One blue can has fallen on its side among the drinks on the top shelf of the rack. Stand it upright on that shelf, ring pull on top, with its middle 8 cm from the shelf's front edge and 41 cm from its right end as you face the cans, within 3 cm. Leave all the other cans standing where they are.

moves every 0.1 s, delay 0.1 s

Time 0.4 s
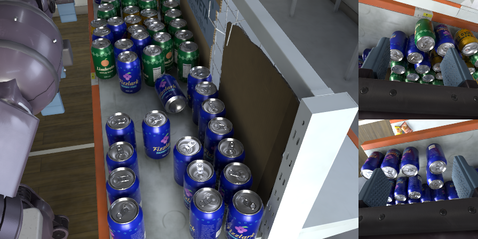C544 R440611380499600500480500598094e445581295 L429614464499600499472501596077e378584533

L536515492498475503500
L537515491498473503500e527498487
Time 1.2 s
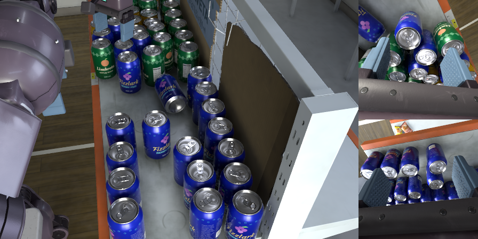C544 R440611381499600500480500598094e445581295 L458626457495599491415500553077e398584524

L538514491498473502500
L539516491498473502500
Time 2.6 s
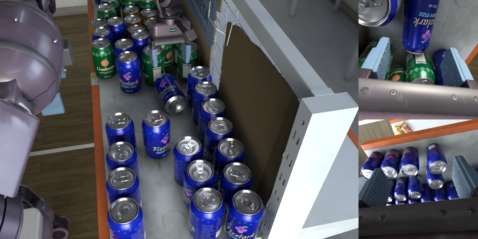C544 R440611380499600500480500598094e445581295 L493641448499598480405493470077e421590506

L499510498502499500500
L499521497503499500500
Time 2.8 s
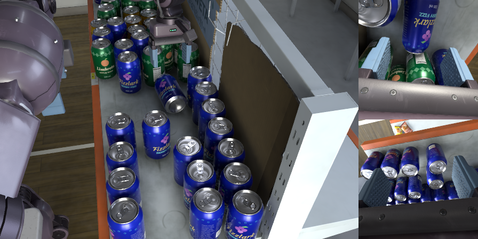C544 R440611380499600500480500598094e445581295 L493641448499598481405493470077e421590506

L498533496503499501500
L499538497503499501500
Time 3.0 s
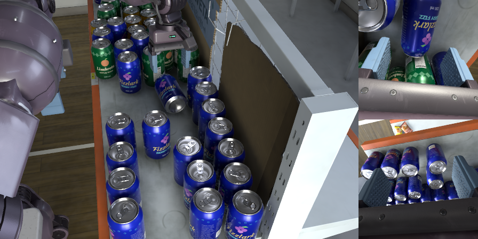C544 R440611380499600500480500598094e445581295 L493646447499599483405494469077e422591505

L498538498e507511498
L499533497e505510499
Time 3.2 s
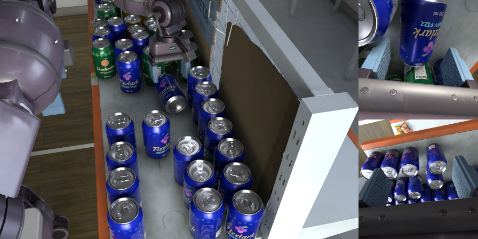C544 R440611381499600500480500598094e445581295 L492655447499599485405494468077e424594505

L499527498e504510500
L499521498e503509500
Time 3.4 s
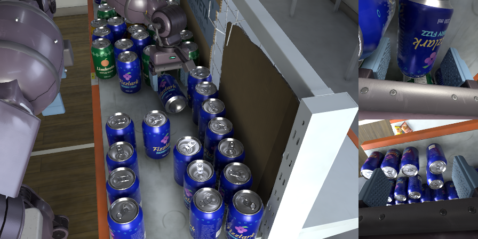C544 R440611380499600500480500598094e445581295 L492661446499599485405494468077e425596505

L499515500e502506500
L499511499
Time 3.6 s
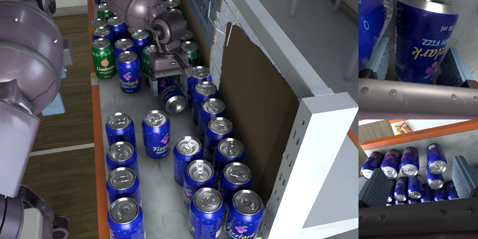C544 R440611381499600500480500598094e445581295 L492665446499599485405494468077e426598505

L500506500
hold
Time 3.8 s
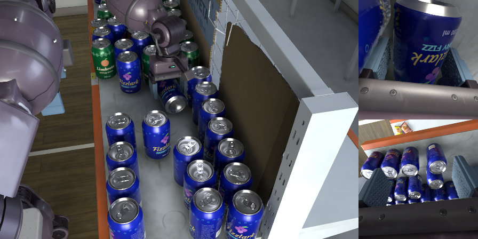C544 R440611380499600500480500598094e445581295 L492667446499599485405494468077e426599505

hold
L500500500500500500460
L500500500500500500460
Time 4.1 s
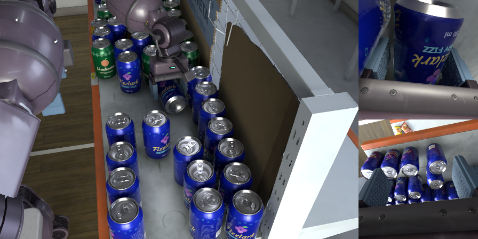C544 R440611380499600500480500598094e445581295 L492667446499599485405494468077e426599505

L500500500500500500460
L500500500
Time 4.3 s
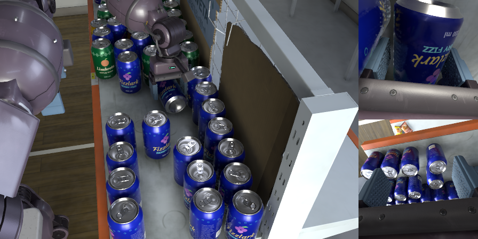C544 R440611380499600500480500598094e445581295 L492667446499599485405494468072e426599505

L500500500500500500460
L500500500500500500490
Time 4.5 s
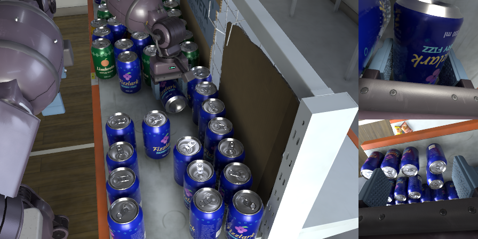C544 R440611380499600500480500598094e445581295 L492667446499599485405494468066e426599505

L500500500500500500490
L500500500500500500490
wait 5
L498494499502503498500
L496489499504506496500
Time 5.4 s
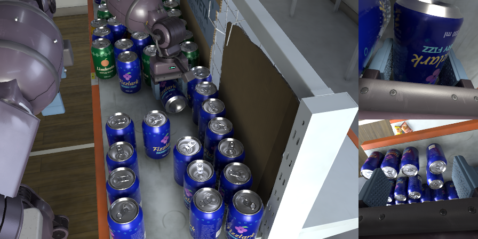C544 R440611380499600500480500598094e445581295 L492667446499599485405494468065e426599505

L493485498507510493500
L490486497509513491500
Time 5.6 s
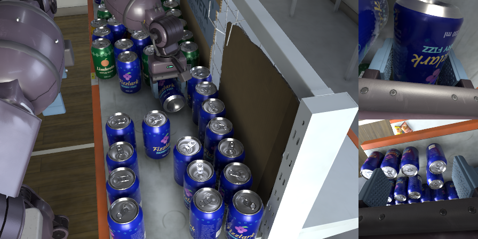C544 R440611381499600500480500598094e445581295 L491665446502599489404499473065e425597505

L487486495512516489500
L487486494514518487500
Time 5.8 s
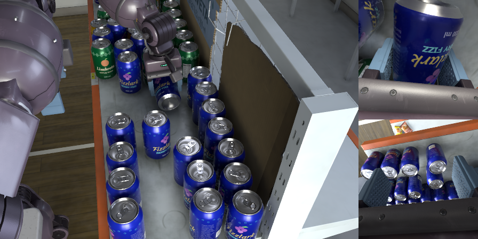C544 R440611380499600500480500598094e445581295 L488662445508600495402507483065e424594505

L486486493515520486500
L486488493515520487500e492478494
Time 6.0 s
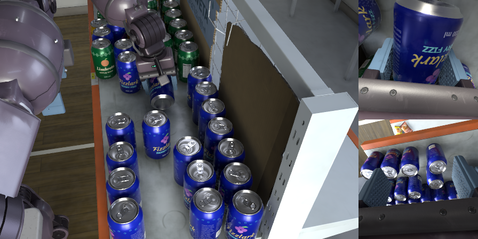C544 R440611380499600500480500598094e445581295 L486660444517598504402517497065e422590504

L486489493515519487500
L487489493516518487500
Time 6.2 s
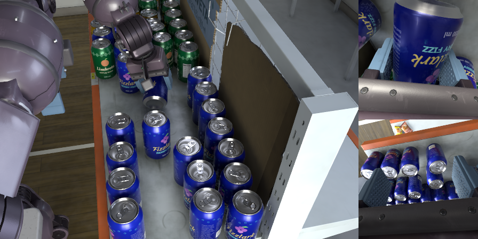C544 R440611381499600500480500598094e445581295 L483657443527596511404526513065e421586503

L487490492517518487500
L488490491517518488500
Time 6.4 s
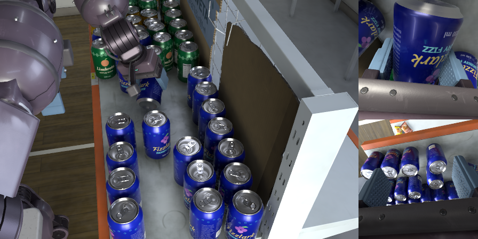C544 R440611380499600500480500598094e445581295 L480655441538591517410533528065e419582502

L487491491518517488500
L487492491518516487500
